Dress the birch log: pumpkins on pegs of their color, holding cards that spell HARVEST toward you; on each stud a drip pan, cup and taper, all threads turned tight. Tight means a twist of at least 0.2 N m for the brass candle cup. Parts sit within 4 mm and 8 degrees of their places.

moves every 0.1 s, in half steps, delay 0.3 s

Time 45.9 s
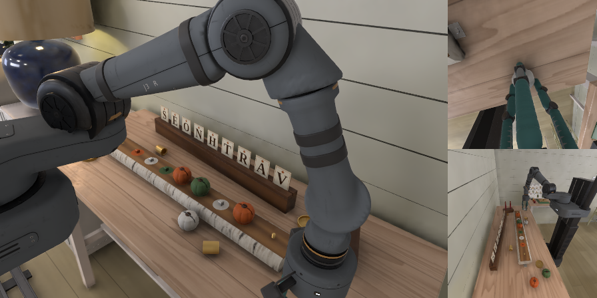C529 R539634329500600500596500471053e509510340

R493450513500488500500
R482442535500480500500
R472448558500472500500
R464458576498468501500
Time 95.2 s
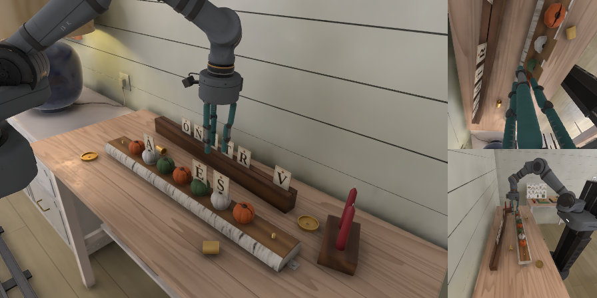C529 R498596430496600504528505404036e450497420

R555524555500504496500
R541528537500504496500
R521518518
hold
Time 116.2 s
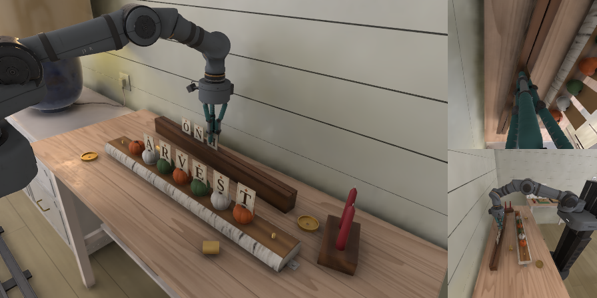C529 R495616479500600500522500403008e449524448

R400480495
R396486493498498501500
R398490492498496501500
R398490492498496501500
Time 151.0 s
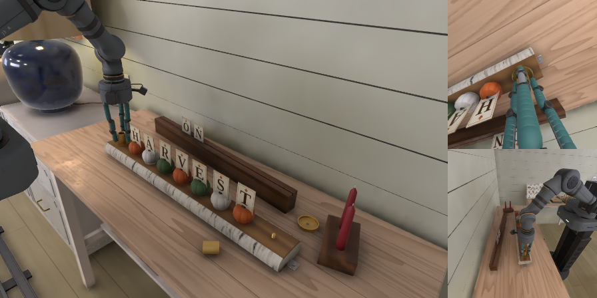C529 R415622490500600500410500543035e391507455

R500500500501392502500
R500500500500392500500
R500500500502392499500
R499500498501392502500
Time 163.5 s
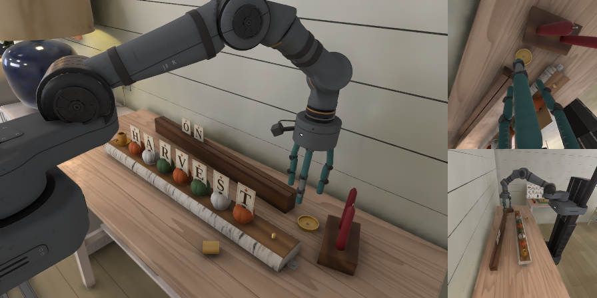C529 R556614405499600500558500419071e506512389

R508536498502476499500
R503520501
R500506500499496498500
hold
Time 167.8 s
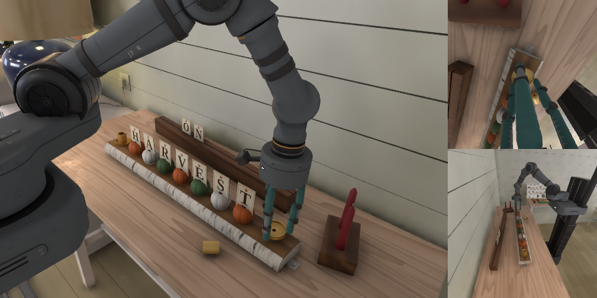C529 R534621379500600500537500407053e495502376

hold
hold
R500502500500500500510
R500502500500500500507
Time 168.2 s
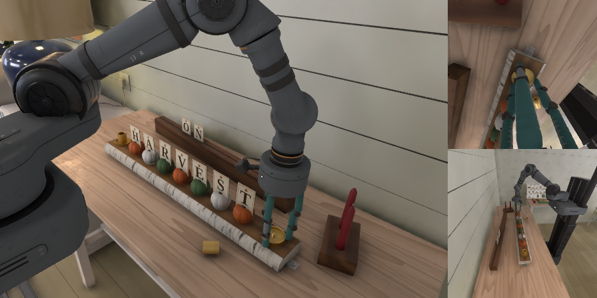C529 R534625379500600500537500407053e497505376

hold
hold
hold
hold
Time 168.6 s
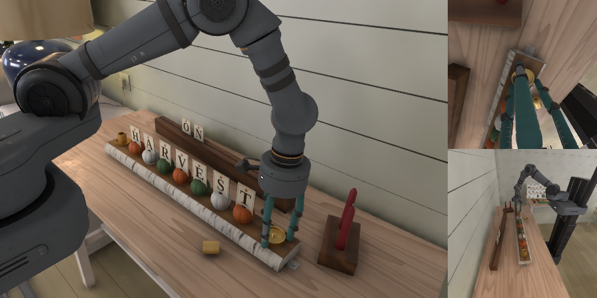C529 R533625379500600500537500407061e497505376

R500476500500492500505
R500454500500484500500
R496442500500478500500
R491442500500470500500
R491446500500466500500
R487452500501466502500
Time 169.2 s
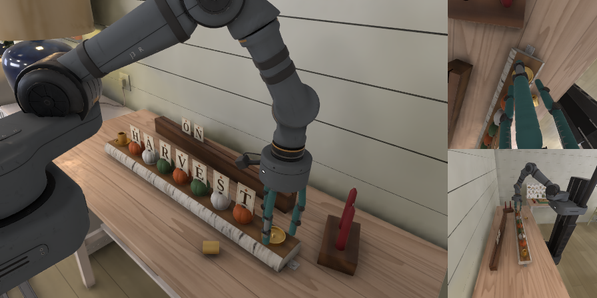C529 R534620379500600500542500409066e495501376

R481458499501466502500
R476464497498466501488
R465474498498466501500
R456484499501468502500
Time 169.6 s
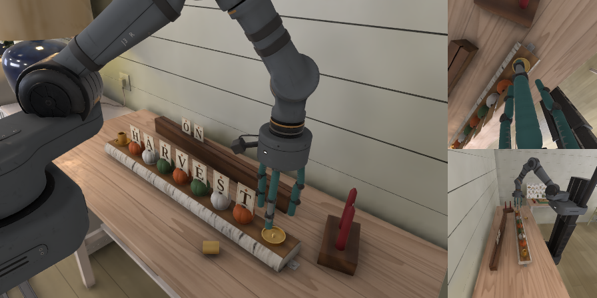C529 R531608379500600501563500423066e489492376

R446500497501468502500
R437516498500466500500
R433526498500466500500
R431530499498466501500
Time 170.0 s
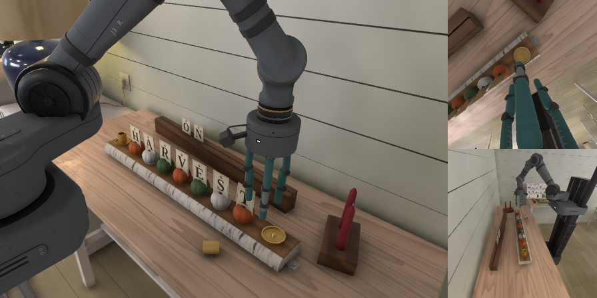C529 R525602379500600500579500439057e482486375

R437532498498466501500e481506506
R444532496501468502500e487510500
R446536497501468502500
R453542498498468501500
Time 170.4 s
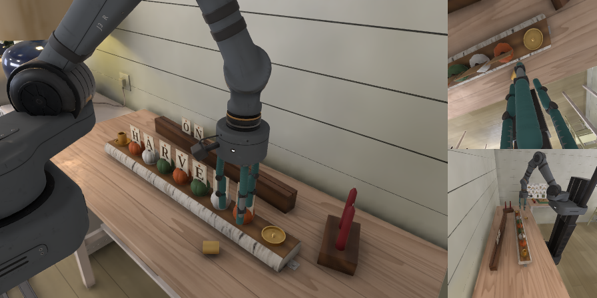C529 R511606378500600500592500462054e476484376

R465544498498472501500
R479542500500480500500
R490526499500490500500
hold
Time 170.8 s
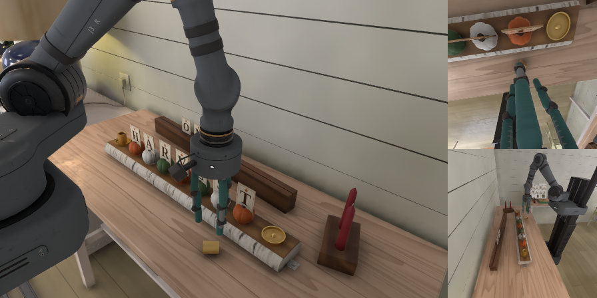C529 R498615378500600500599500490054e475487376

hold
hold
R496520502
R492540502500498500500
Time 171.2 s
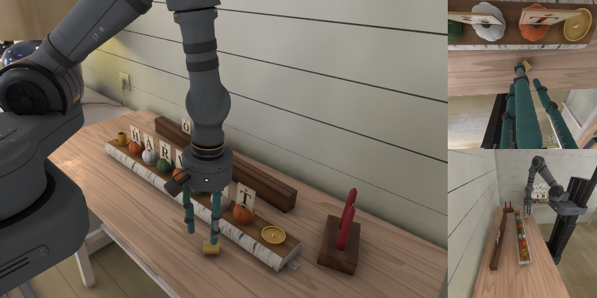C529 R495621377500600500600500500054e478491377

R491550500
R494552501
R496544500
R500532500500500500475
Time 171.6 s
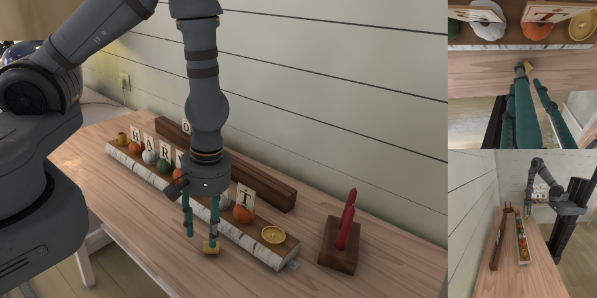C529 R494625378500600500600500500054e480494377

R502518499
hold
R500500500
hold
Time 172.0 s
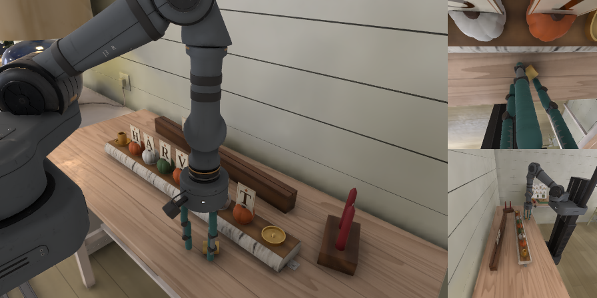C529 R493635378500600500600500500053e486503378

hold
hold
hold
R500470500500500500504
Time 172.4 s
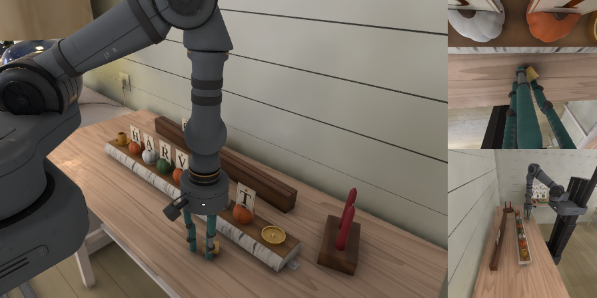C529 R493636378500600500600500500034e486503378

R500438500500504500500e455446497
R498426501500516500500e444438496
R498428501500528500500e446446497
R506434499500536500500
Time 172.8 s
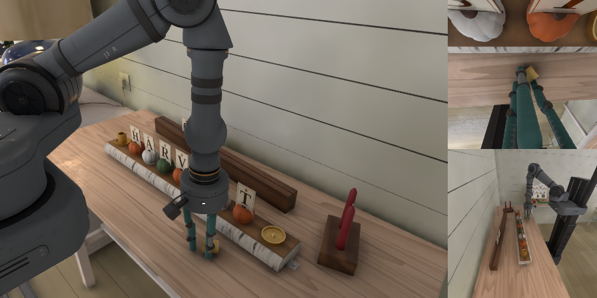C529 R493633378500600500600500500034e485501378

R513440500500538500500
R522448499501538502500
R530456500501536502500
R530470502510530506500
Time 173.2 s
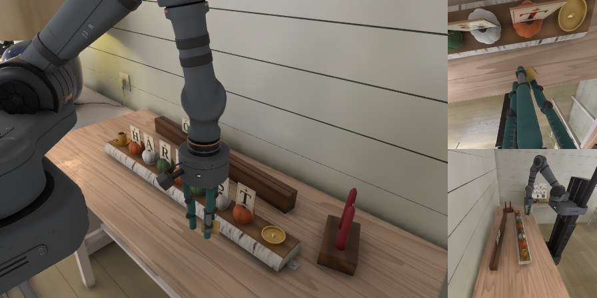C529 R493617378500600500598500481034e473488377

R527482504521526509500
R527488504528522510500
R527488504531520511500
R528488505532520512500
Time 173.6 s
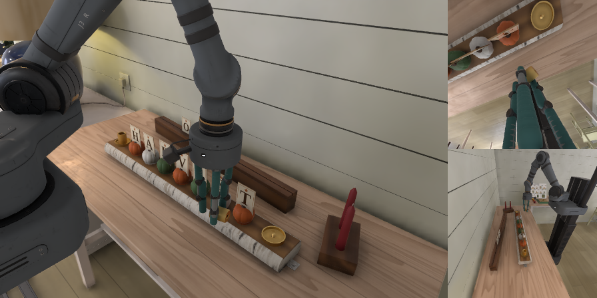C529 R499608378498600503590503456034e470483375

R531490506530520513500
R533494502528520514500
R533494502526520515500
R536494503527520517500
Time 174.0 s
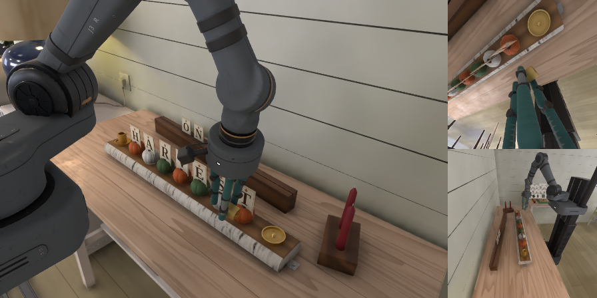C529 R504605379492597522581519445034e478485365

R536494503528518519500
R538496502527518520500
R538496502527518520500
R537494501527516520500
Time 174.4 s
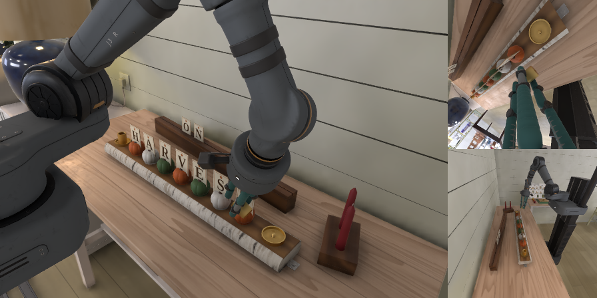C529 R512604380485587546567544440034e490491355

R537494501526516522500
R535494502524516523500
R535496502526514522500
R533496502527514524500
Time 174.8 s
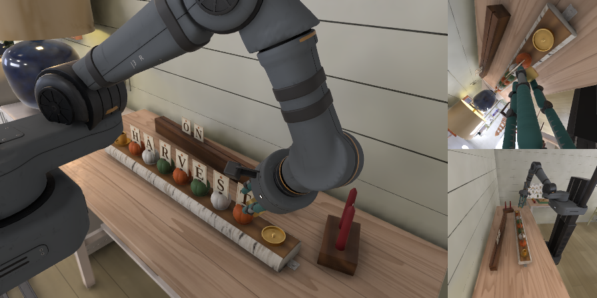C529 R520603380479573565551565444034e503501344

R530498502525512525500
R528498501523512526500
R526498502523510526500
R525498500528508521500
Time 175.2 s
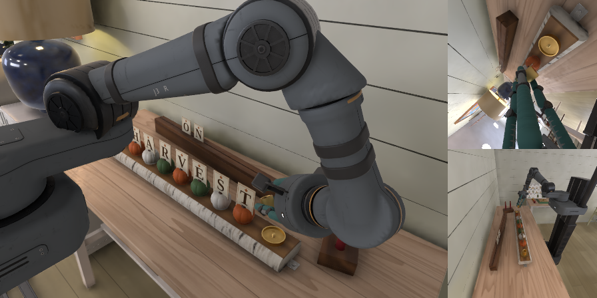C529 R528602380474554580531583454034e515514334

R527502499532506517500
R534508500534504513500
R537516501533502511500
R526520502530502509500
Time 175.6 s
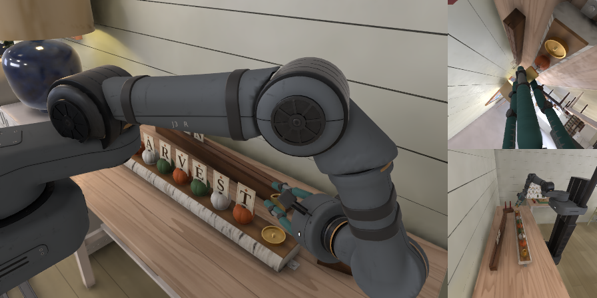C529 R533601381471535589513594467034e523530327

R514520501524502507500
R504512500514502504500
hold
hold
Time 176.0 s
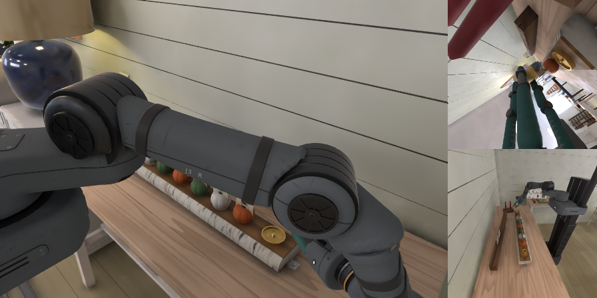C529 R540604381469506595502600494034e528554322

hold
hold
hold
R483520493
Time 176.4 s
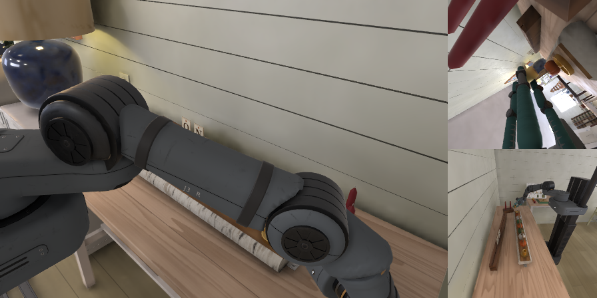C529 R541606381470500595500600500034e527561321

R467538489
R466542487501502497500
R472536490
R483528493
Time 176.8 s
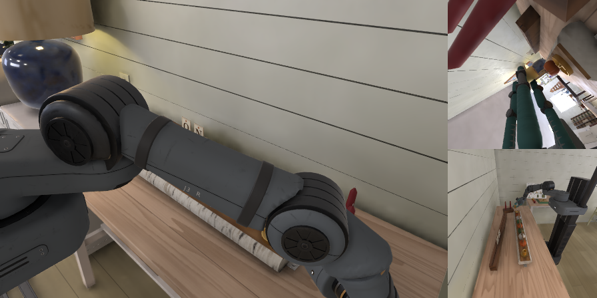C529 R541606381470500595500600500034e527562321

R492522498
R497518499
R500516500
hold
